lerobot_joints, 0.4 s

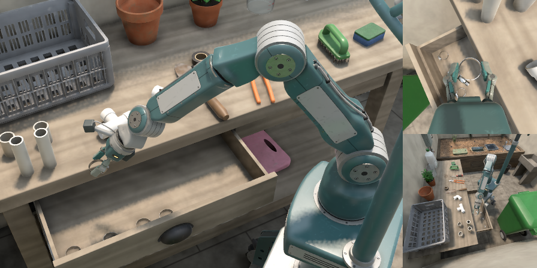R joints -22 32 102 59 6 115, 612 260 206, 59 34 -73, 50 -87 0, 41. Base. Camera 6 901 1181, 31 -63 -71, -89 -45 1
{"j1.pos": -21.9, "j2.pos": 32.3, "j3.pos": 101.7, "j4.pos": 58.9, "j5.pos": 6.3, "j6.pos": 115.3, "grip.pos": 59, "forward.pos": 0.0, "left.pos": 0.0, "turn_left.pos": 0.0}

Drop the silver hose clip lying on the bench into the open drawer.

{"j1.pos": -28.2, "j2.pos": 42.4, "j3.pos": 100.1, "j4.pos": 54.7, "j5.pos": -6.8, "j6.pos": 131.5, "grip.pos": 42, "forward.pos": -0.1, "left.pos": 0.0, "turn_left.pos": 0.0}
